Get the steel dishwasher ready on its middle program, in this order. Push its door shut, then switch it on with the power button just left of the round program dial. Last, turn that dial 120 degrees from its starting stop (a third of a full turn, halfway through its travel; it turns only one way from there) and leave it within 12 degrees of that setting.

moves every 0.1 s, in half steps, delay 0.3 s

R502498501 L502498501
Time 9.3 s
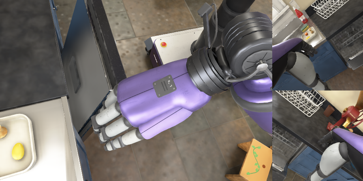C565 R433640476500600500405500469168t526482716i537682718m507683719r478684713l451681680e509627584 L517640300500600500595500531168t526519716i537318718m507317719r478316713l451319680e647634282

hold
Li502500500m501500500r500518502l500504502
L504498501i503500500m502500500r501572489l503539511
Li504500500m503500500r503601448l510593492
Lm503500500r504582408l513603442
Lr504535428l508561421
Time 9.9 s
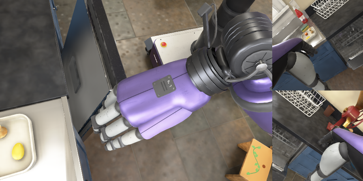C565 R433640476500600500405500469168t526482716i537682718m507683719r478684713l451681680e509627584 L517640300500600500595500531168t526519716i538318718m508317719r478331714l451324682e647634282

Ll502513442
Ll500498480
Lt500499500i500502501m500501500r500499493l501498492
L506502507501504503500t500491502i500512501m500509500
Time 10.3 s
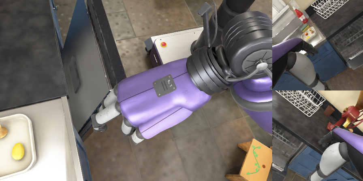C565 R433640476500600500405500469168t526482716i537682718m507683719r478684713l451681680e509627584 L517640300500600500595500531168t526519716i541318718m511317719r482431624l463435618e647634282

L513510518502508507500t500486502i500514501m500512500r500499495l500499497
L520524531505510515500t500487501i500511500m500512500e558516494
L529538547509512523500i500510499m500512500e604496480
L535542558512512526500i500511500m500512500e628474472
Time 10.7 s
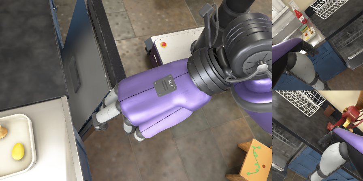C565 R433640476500600500405500469168t526482716i537682718m507683719r478684713l451681680e509627584 L517641301499600500596501529162t526514717i541328720m511323719r483430617l463432605e647634282

R504496501 L539542566515508527500i500511500m500512500e630458473
L538544568518504526500t500496498i500512500m500512500e618444477
L539550573520502525500t500490500i500511500m500512500e603436482
L539552577522500526500t500488500i500512500m500512500e586434488
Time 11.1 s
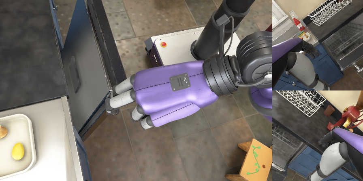C565 R433640476501600500405501469168t526482716i537682718m507683719r478684713l451681680e509627584 L522649312484599505597515521135t526502719i541342719m511339719r483430616l463432604e670632277

L537550576520498525500t500488500i500512500m500512500e560454495
L535550571520496520500t500489500i500512500m500512500e533486502
L532552568519494518500t500489500i500512500m500512500e515524510
L526554568520492516500t500489500i500512500m500512500e504558519
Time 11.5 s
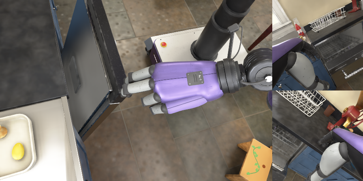C565 R433640476501600500405501469168t526482716i537682718m507683719r478684713l451681680e509627584 L528658329464592517592531523108t527491718i541358720m511355719r483430616l463432604e696615272

L523552569518490515500t500489500i500511500m500512500e499582525
L517554568518488515500t500489500i500505500m500505500e495604536
L512560569518486515500t500489500i500503500m500505500e490622550
L506566569518484515500t500489500e486632559
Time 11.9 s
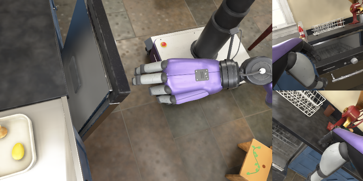C565 R433640476501600500405501469168t526482716i537682718m507683719r478684713l451681680e509627584 L532668345449582526584542533077t526477718i541374720m511371719r483430616l463432604e705614274

L495568569519482518500t500499500m500501500e477636571
L484572569519480518500t500499500m500501500e467636580
L473574565519478518500t500498500i500501500e452628582
L464574555518476520500t501487498i500505499m500505499r500499497l501499497e436612578
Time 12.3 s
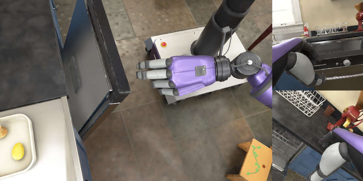C565 R433640476500600500405500469168t526482716i537682718m507683719r478684713l451681680e509627584 L533680359435570528573548549058t527463718i541379720m511378719r483430616l463432604e708637284

L454566542517478517500t500494500i501500500m501500500r500499500l501500500e424594570
R502498501 L447552531516480515500m500499500r500500501e422578564
L448536519513482511500e432566562
L452518507511484511500i500499500e445554560
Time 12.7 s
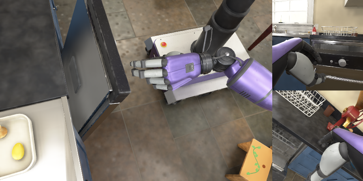C565 R433640476500600500405500469168t526482716i537682718m507683719r478684713l451681680e509627584 L525694371419554523554551567049t527457717i541382719m511381719r483429614l463431603e703664303

L459502501510486508500e452544552
L463490497508486507500
L463486497508486507500
L457484494506484507500
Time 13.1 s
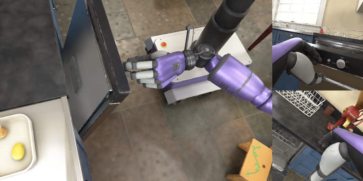C565 R433640476500600500405500469168t526482716i537682718m507683719r478684713l451681680e509627584 L513700374411542515537550578052t527458718i542379719m511379719r483430616l463432604e691680318

L445478492504484506500i501493502e431534553
L434474488503484503500i501491502e411522537
L423472483502484501500i501490502e398516536
L414470480501482498500i502489502e392516547
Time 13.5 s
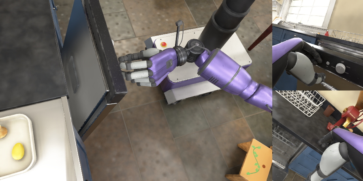C565 R433640476500600500405500469168t526482716i537682718m507683719r478684713l451681680e509627584 L505697372407535507524548584049t527458718i541385718m511379719r483430616l463432604e684688330

L408470478500480496500i502487502e389514554
L407472475500480496500i502487502e387508560
L407474475501480498500i502487502e387502562
L412478477501482498500i501488502e392496557
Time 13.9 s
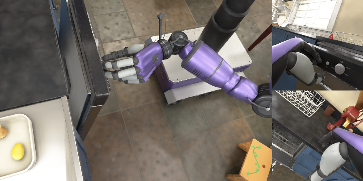C565 R433640476500600500405500469168t526482716i537682718m507683719r478684713l451681680e509627584 L488692368406533495512547587050t527458718i541384718m511379719r483430616l463432604e667693339

L424482480501486498500i501490502e406490545
L439486481501490498500e424486531
L456490485i501495501
L468492490i501497501
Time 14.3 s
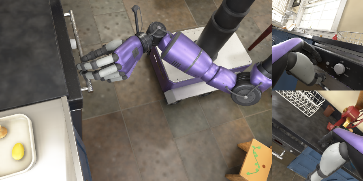C565 R433640476500600500405500469168t526482716i537682718m507683719r478684713l451681680e509627584 L468688363408533481499547588054t527458718i542376720m511379719r483430616l463432604e645694352

L477494493i500504500
L485498494i499507499
L491500501i499507499
L493498512i499504499
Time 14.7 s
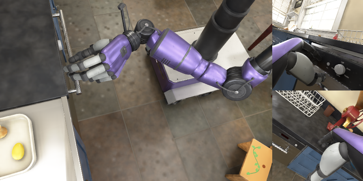C565 R433640476500600500405500469168t526482716i537682718m507683719r478684713l451681680e509627584 L458686360408534478496547588056t527458718i543370721m511379719r483430616l463432604e634692356

L493498534
L492500548
L490500548e466494532
L489500534
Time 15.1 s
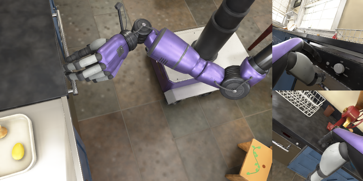C565 R433640476500600500405500469168t526482716i537682718m507683719r478684713l451681680e509627584 L455686361408534479497547588052t527458718i541378720m511379719r483430616l463432604e632691357

L494500517
hold
hold
hold
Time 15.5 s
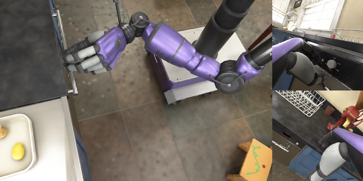C565 R433640476500600500405500469168t526482716i537682718m507683719r478684713l451681680e509627584 L453687370409534478496547588052t527458718i541379720m511379719r483430616l463432604e627691363

hold
hold
L504496501
hold
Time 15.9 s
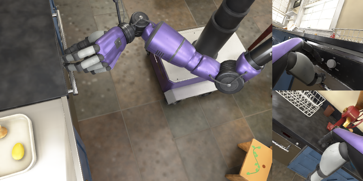C565 R433640476500600500405500469168t526482716i537682718m507683719r478684713l451681680e509627584 L453687370409534479497547588052t527458718i541379720m511379719r483430616l463432604e627691363

L504496501
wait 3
L498498499
L494498500
L492498499
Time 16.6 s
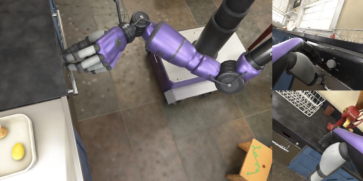C565 R433640476500600500405500469168t526482716i537682718m507683719r478684713l451681680e509627584 L453686370409534479497547588052t527458718i541379720m511379719r483430616l463432604e628691363

L492498499
L493498497
L493498497
L493498497
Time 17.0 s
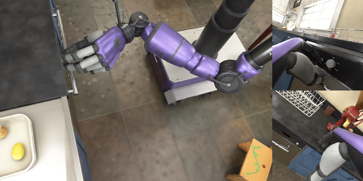C565 R433640476500600500405500469168t526482716i537682718m507683719r478684713l451681680e509627584 L452687370408534479497547588052t527458718i541379720m511379719r483430616l463432604e627691364

L502498501
hold
Li501498500
hold
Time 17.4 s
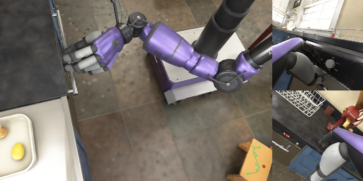C565 R433640476500600500405500469168t526482716i537682718m507683719r478684713l451681680e509627584 L451686369408534478497547588052t527458718i541380719m511379719r483430616l463432604e626690364

hold
hold
L510496506497500503500i500498501
L519496512491500507500
L523494519483498511500
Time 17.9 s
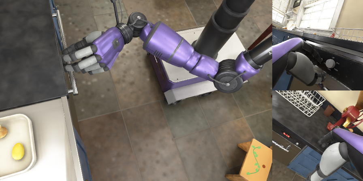C565 R433640476500600500405500469168t526482716i537682718m507683719r478684713l451681680e509627584 L451687369408534479497547588052t527458718i542379719m511379719r483430616l463432604e626690364

L519490524476498517500i500501500
L506486528475498520500
L494482528474498522500
L483480523475498520500
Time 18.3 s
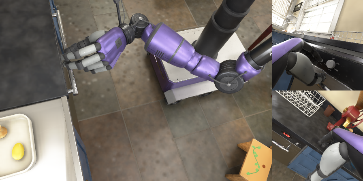C565 R433640476500600500405500469168t526482716i537682718m507683719r478684713l451681680e509627584 L454685371407529476494553585053t527458718i542377720m511379719r483430616l463432604e627691364

L476484519476498517500
L473488509485500511500
L471490502494500504500
L475492497498502499500
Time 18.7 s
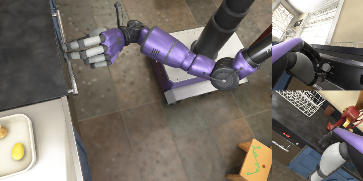C565 R433640476500600500405500469168t526482716i537682718m507683719r478684713l451681680e509627584 L453681376405508470483567573053t527458718i542378720m511379719r483430616l463432604e621689366

L480494497
hold
L500498500
R504498501 L504498501501500498500
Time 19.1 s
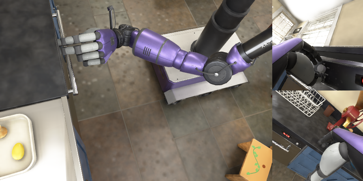C565 R433640476500600500405500469168t526482716i537682718m507683719r478684713l451681680e509627584 L447678377405498469477571566053t527458718i542378720m511379719r483430616l463432604e613685370

hold
L502498501t500495500i500506500m500504501
Lt500487500i500514500m500511501
Lt500488500i500514500m500512500
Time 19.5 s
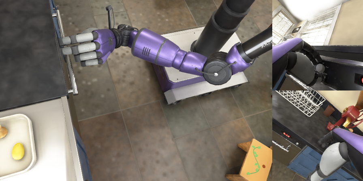C565 R433640476500600500405500469168t526482716i537682718m507683719r478684713l451681680e509627584 L445678377405500469478571567053t527458718i542378720m511379719r483430616l463432604e612684369

Lt500489499i500507499m500507499
Lt500501499i500502499m500506499
Lt500495498i499505498m500503498r500500498l500500499
Lt501489497i498508498m500506498r500500495l500500496
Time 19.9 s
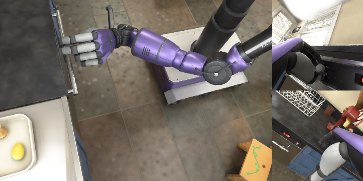C565 R433640476500600500405500469168t526482716i537682718m507683719r478684713l451681680e509627584 L445679377405500469478571567031t527447718i542390720m511389720r483430616l463432604e612684370

Lt501484496i498509498m500506497r500500495l501499495
Lt501483496m500507497r500500495l502499496
Li499509498r500500495l501499496
Lr500499495l501499496
Lr500499495l500499496
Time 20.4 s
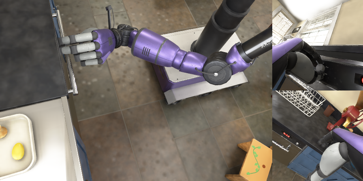C565 R433640476500600500405500469168t526482716i537682718m507683719r478684713l451681680e509627584 L445678377405500469478571567028t526446717i541393719m511391719r483430612l463431601e612684369

Lr500499495l500499496
L502498501496500499500r499499495l500499496
L502498501478500491500
L502498501454500485500t502484496r499498497l500499497
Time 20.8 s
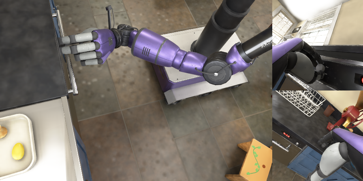C565 R433640476500600500405500469168t526482716i537682718m507683719r478684713l451681680e509627584 L445678377405500469478571567027t526446717i542393720m511391719r483429606l463430595e612684370

L503498499429502477500
L503498499409502470500r500498498l500498498
L503498499400504466500i498509497r500497498l500499499
L503498497399506468500e517444359
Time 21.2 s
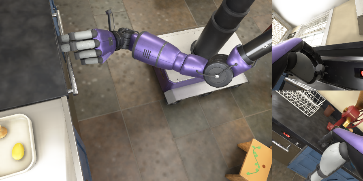C565 R433640476500600500405500469168t526482716i537682718m507683719r478684713l451681680e509627584 L445679377405500468482583553027t526445717i542393720m511391719r483428600l462428591e613684365

L503498497399508468500
L503498497401508467500
L503498497413508471500
L503498497424508475500
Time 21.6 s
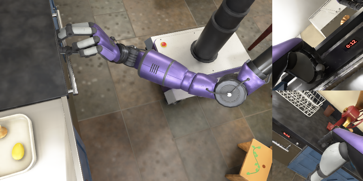C565 R433640476500600500405500469168t526482716i537682718m507683719r478684713l451681680e509627584 L445679377406501466507598484027t526446718i542393719m511391719r483425598l461427589e619677338

L503498497433506479500
L503498497447506482500e507470466
L503498499457506484500e514500492
L503496499466504487500e514518509
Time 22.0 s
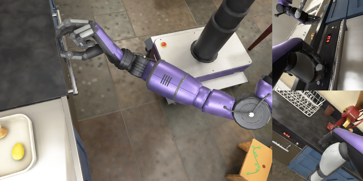C565 R433640476500600500405500469168t526482716i537682718m507683719r478684713l451681680e509627584 L445679376406500466527561426027t526446718i542393719m511391719r483425598l461427589e626665315

L504496500485504494500
hold
hold
hold
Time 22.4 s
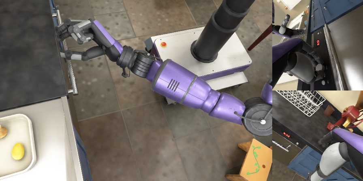C565 R433640476500600500405500469168t526482716i537682718m507683719r478684713l451681680e509627584 L445679376405500468531526409027t526446717i542393719m511391719r483425598l461427589e632666312

Lt502490498i499505499m500504499
Lt500498500i500501500m500501500
Lt500501500i500499500m500499500
Lt500502500i500498500m500498500
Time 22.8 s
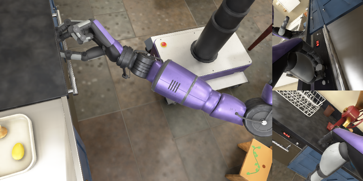C565 R433640476500600500405500469168t526482716i537682718m507683719r478684713l451681680e509627584 L445679376405500469530526408027t526446717i542393719m511391719r483425598l461427589e632665311

Lt500503499i500497499m500496499
Lt500506500i500492500m500494500r500501503l500501502
Lt500506500i500492500m500493500r500505506
Lt501504500m500497500r500503511l501503509
Lr500501507l501502505
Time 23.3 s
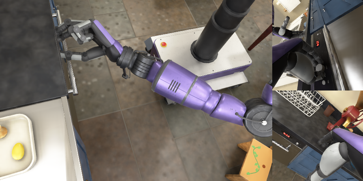C565 R433640476500600500405500469168t526482716i537682718m507683719r478684713l451681680e509627584 L445679376405500469530526408033t525448718i542390720m511388719r483425598l461427589e632665311

Lr500501504l502502509
L509496505r500500504l502502507
L524496509r500500504l502502505
L546498513r500500504l500500503
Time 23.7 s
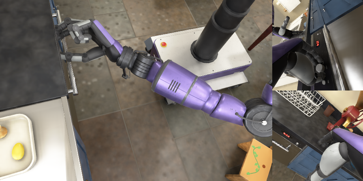C565 R433640476500600500405500469168t526482716i537682718m507683719r478684713l451681680e509627584 L445679376405500469530526408045t526454717i542382720m511382719r483429608l461430596e632665311

L573498517r500500504
L591498515l500500501
L600496497
L591494479
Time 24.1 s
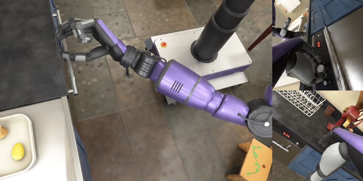C565 R433640476500600500405500469168t526482716i537682718m507683719r478684713l451681680e509627584 L450679377405500469530526408045t526454717i542382720m511382719r483429613l463432603e637666310

L573496470
L548496475
L520498486
hold
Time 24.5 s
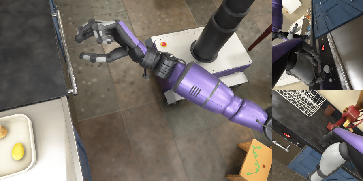C565 R433640476500600500405501469168t526482716i537682718m507683719r478684713l451681680e509627584 L470679377405501470530526408045t526454717i542382720m511383719r483429616l463432604e653666303

hold
R502498501
L504496501
hold
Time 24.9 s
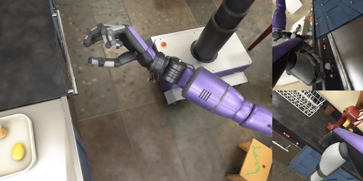C565 R433640476500600500405500469168t526482716i537682718m507683719r478684713l451681680e509627584 L477679373405500470529526408045t526454717i542382720m511383719r483429616l463432604e659664300

hold
hold
hold
hold
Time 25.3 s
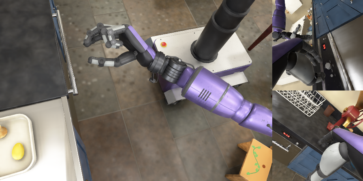C565 R433640476500600500405500469168t526482716i537682718m507683719r478684713l451681680e509627584 L477678373405500469530526408045t526454717i542382720m511383719r483429616l463432604e659664300

hold
hold
hold
hold
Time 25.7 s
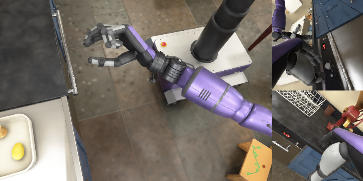C565 R433640476500600500405500469168t526482716i537682718m507683719r478684713l451681680e509627584 L477678373405500469530526408045t526454717i542382720m511383719r483429616l463432604e659664300

hold
hold
hold
hold
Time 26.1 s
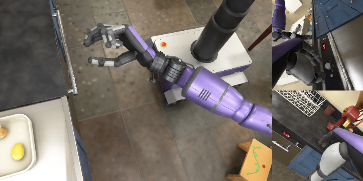C565 R433640476500600500405500469168t526482716i537682718m507683719r478684713l451681680e509627584 L477678373405500469530526408045t526454717i542382720m511383719r483429616l463432604e659664300

done
